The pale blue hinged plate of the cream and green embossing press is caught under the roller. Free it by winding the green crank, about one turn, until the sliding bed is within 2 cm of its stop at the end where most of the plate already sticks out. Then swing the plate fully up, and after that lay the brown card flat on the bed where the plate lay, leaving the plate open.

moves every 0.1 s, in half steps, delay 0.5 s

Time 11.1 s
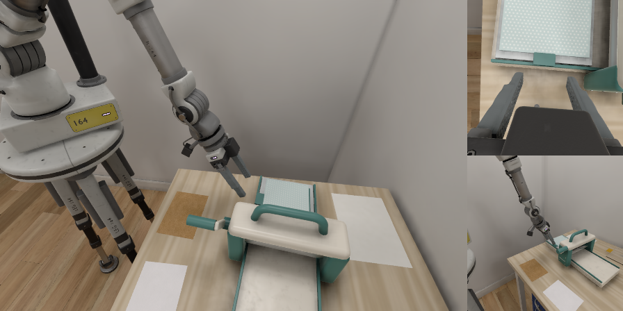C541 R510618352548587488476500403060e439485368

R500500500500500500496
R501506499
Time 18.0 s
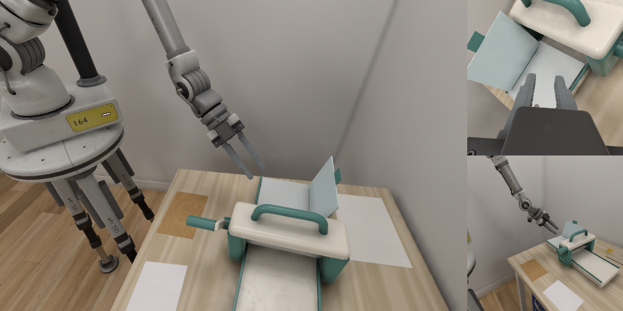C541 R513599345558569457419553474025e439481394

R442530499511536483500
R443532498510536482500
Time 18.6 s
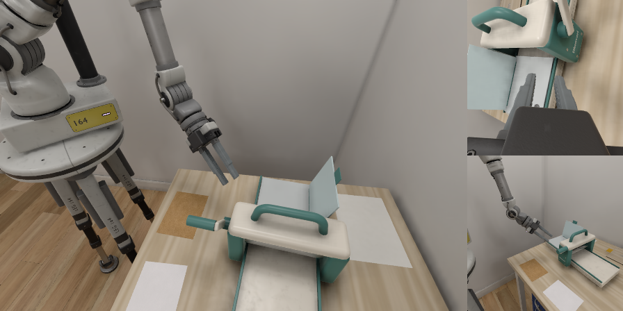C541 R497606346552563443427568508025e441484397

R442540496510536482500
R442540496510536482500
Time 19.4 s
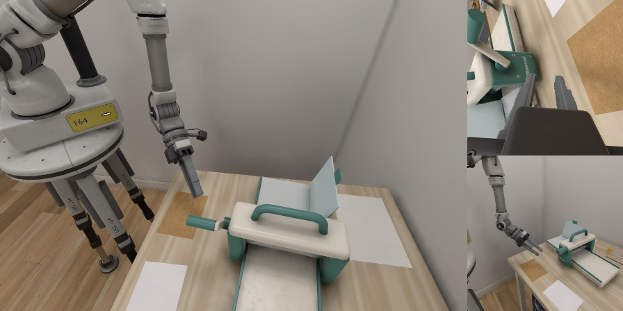C541 R475620345536561429459579547025e449496396

hold
hold
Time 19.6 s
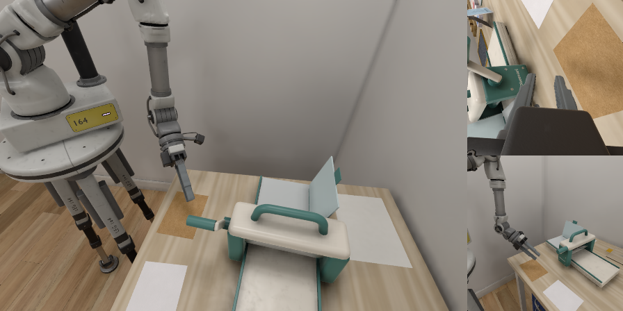C541 R469624344531561427470579553025e451500395

R499512499
R496524496
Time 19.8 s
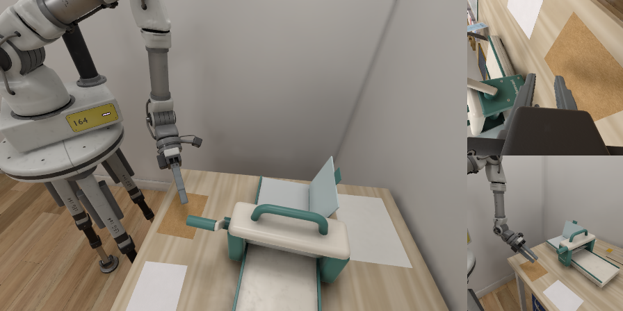C541 R466626344528561426477579557025e452502395

R494536494
R494538494500498500500
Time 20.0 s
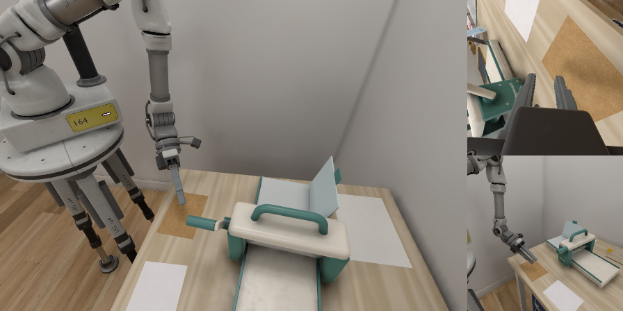C541 R465627344527562426479579558025e452503395

R497536497
R497528500
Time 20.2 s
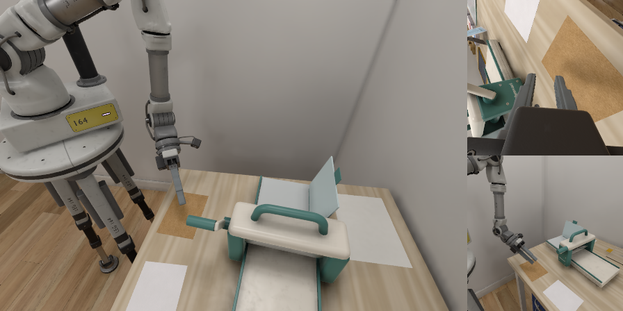C541 R465627344527562426479579558025e452503395

R499516507
R496508516
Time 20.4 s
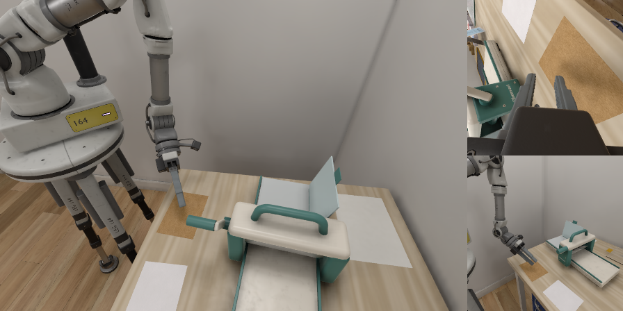C541 R464630344527562426479579558025e453505394

R490508533
R485508552
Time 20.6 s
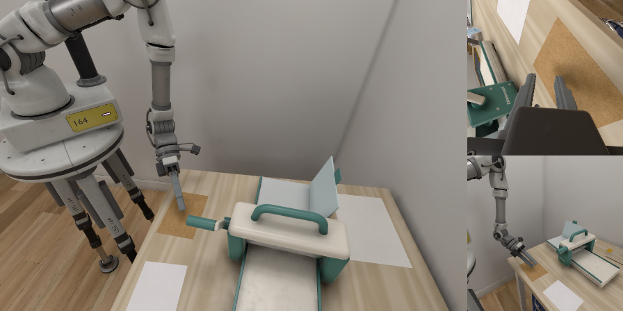C541 R464634343528562426478579558025e455509394

R481508565
R482508567
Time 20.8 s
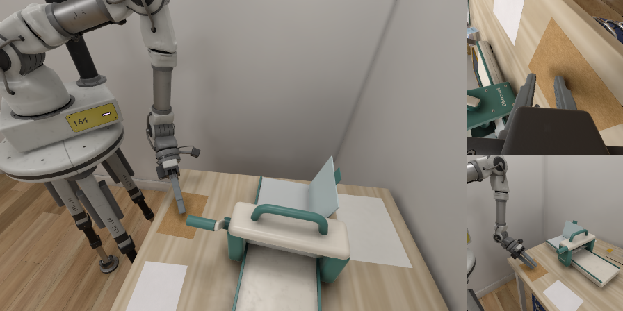C541 R464636343528561426478579557024e456512394

R481508565
R481508565
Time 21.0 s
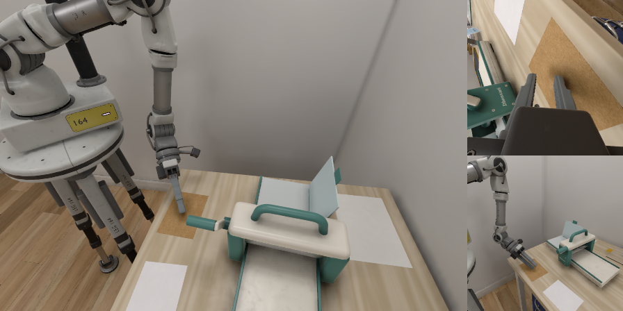C541 R463636344528560425479580556024e456512394

R481508565
R481508565
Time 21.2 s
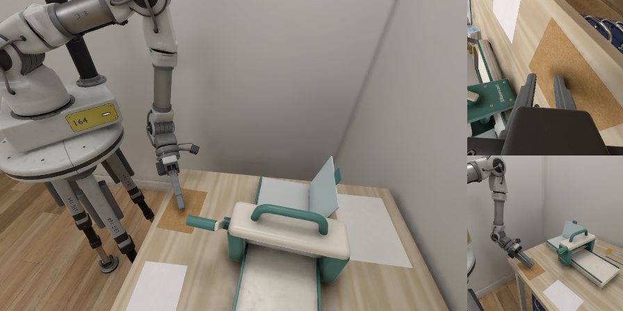C541 R462636349528560425479580556024e456513397

R482508564
R484508562
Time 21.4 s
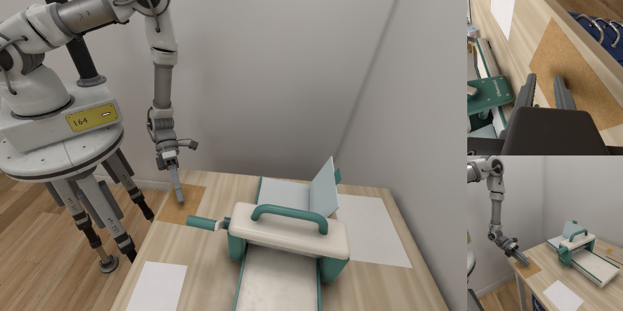C541 R460636354528560425479580556024e455513400

R487508557
R486506548
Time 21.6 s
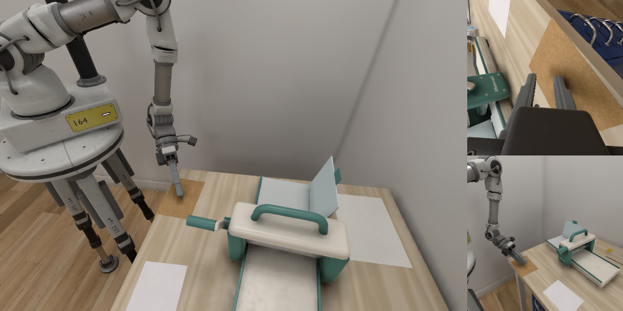C541 R459636360528560425479580556024e455513404

R492496531
R492482517501500501500
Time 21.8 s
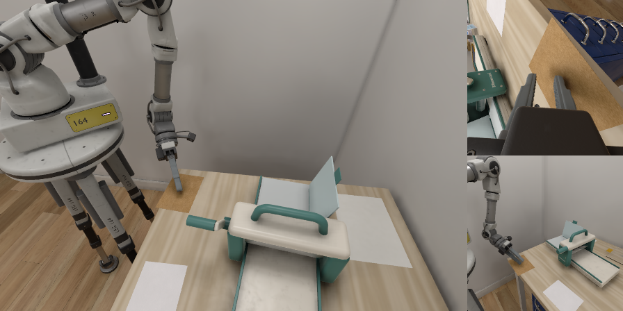C541 R457636365528560425479580556024e454513407

R476472510490498504500
R458470506479496504500
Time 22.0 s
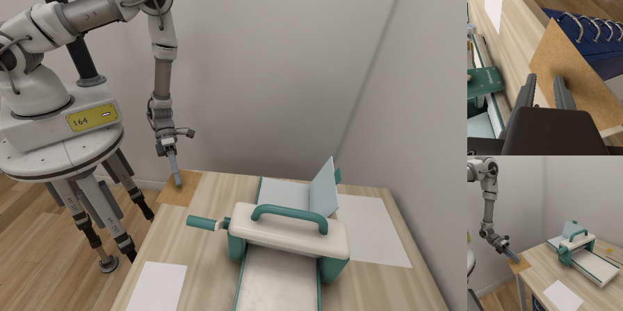C541 R456636370528560425479580556024e454513410

R463482506482496504500
hold
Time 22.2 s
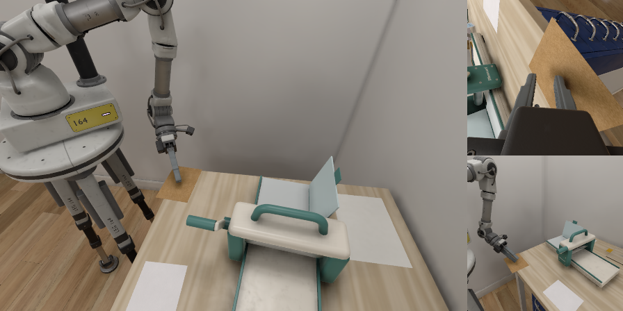C541 R455636374528560425479580556024e453514413

hold
hold
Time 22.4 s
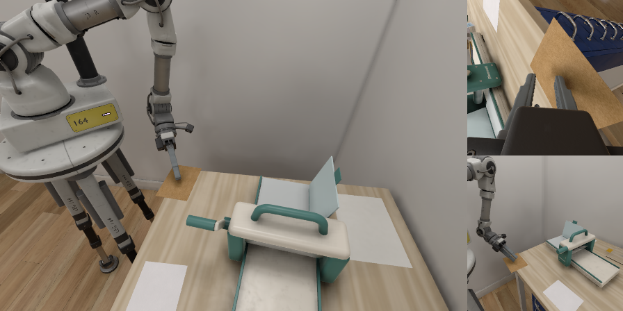C541 R454634375528561426478580557025e452512414

R486502503494500500500
R469504503487498502500
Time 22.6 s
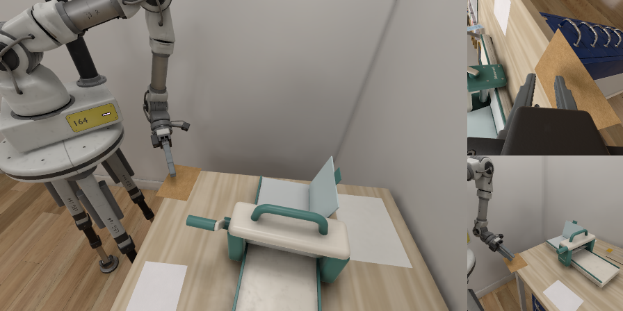C541 R450631376528555422476583550025e451512417

R445508508476496505500
R434512508469494506500
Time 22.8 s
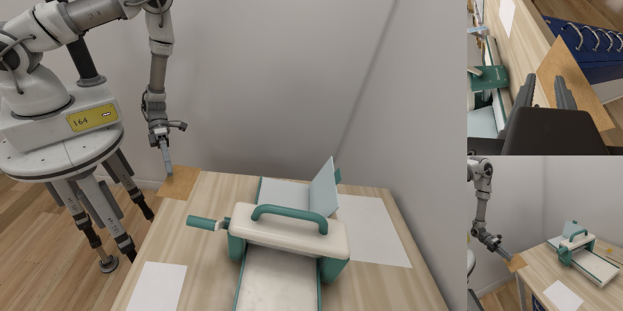C541 R449631376528554421475584548025e451514419

R443522506463494506500
R466532500460494506500
R491536494463494506500
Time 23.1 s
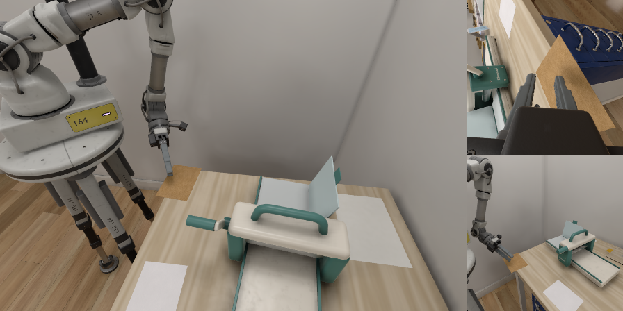C541 R448631376528553420475584548025e451514420

R508536494472496506500
R527526493482496504500
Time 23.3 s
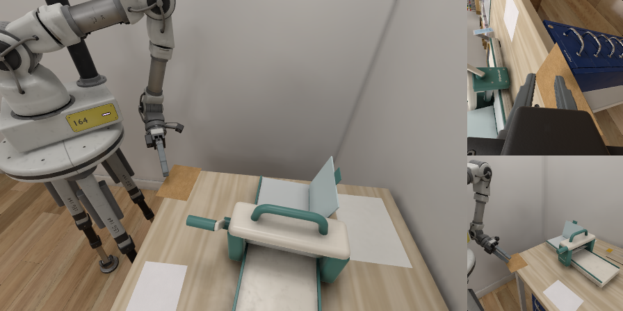C541 R443631377529548417474587542025e451519424

R537516491489498503500
R539510491493498501500
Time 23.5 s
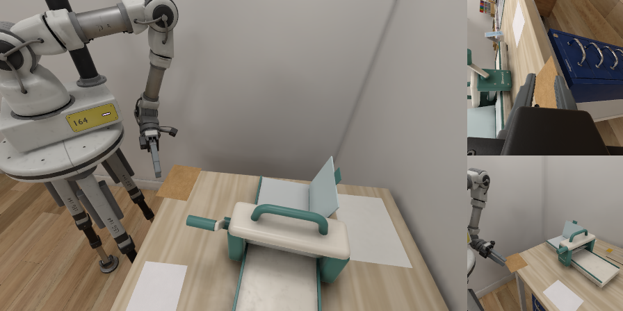C541 R437633378530539413471591530025e449528431

R532508493
R520504494497500500500
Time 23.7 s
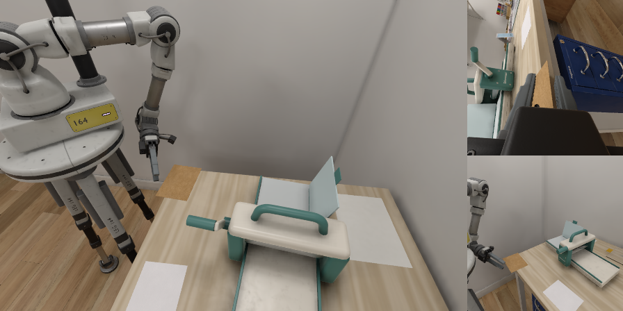C541 R436636377531528409469593518025e447539436

hold
hold
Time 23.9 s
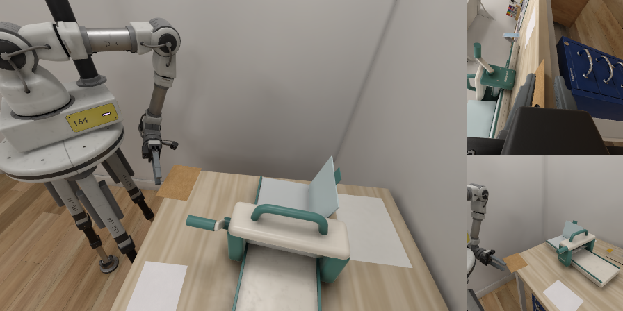C541 R438639377531522407467594511025e447545437

R501500501500500500474
hold
